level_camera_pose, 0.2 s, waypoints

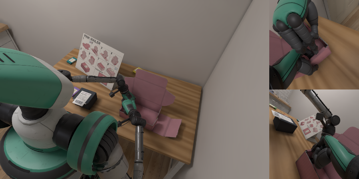R -19 850 605, -20 86 47, -31 -51 80, 0, tips 21 44 80, 16 54 126, 6 43 74, -10 40 66, -22 38 60. L -6 914 656, -19 97 13, -81 -23 54, 10, tips 15 -33 123, 23 -58 125, 6 -57 124, -11 -44 57, -22 -41 52. Base. Camera 937, 5 74 67, 100 -6 0
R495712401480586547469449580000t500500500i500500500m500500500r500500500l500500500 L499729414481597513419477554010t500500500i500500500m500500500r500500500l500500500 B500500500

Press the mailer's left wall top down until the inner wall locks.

R496718402482588544469453583000i504481493l500500501 L499729415482598512418478553008t501497499m500500501r501501501l501501502
